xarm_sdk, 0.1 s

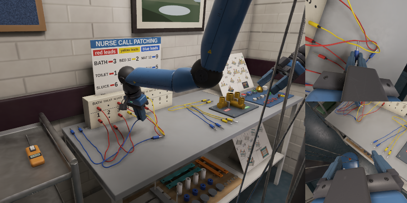R 284 34 1042, -6 68 -73, 100 9 0, 94. L 306 537 869, 31 -18 -93, -50 -87 0, 13. Base. Camera -560 358 1269, 93 14 -35, 15 -99 0
right.set_servo_cartesian([284.4, 33.8, 1041.8, 180.0, -43.0, 95.3])
right.set_gripper_position(850)
left.set_servo_cartesian([306.4, 537.0, 868.8, -179.8, -21.0, -30.1])
left.set_gripper_position(113)
base.move(0.0, 0.0, 0.0)

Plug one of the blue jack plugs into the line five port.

right.set_servo_cartesian([284.6, 33.9, 1041.8, 180.0, -43.0, 95.3])
left.set_servo_cartesian([342.1, 536.0, 888.5, -179.7, -22.1, -11.1])
left.set_gripper_position(0)
base.move(0.1, 0.0, 0.0)
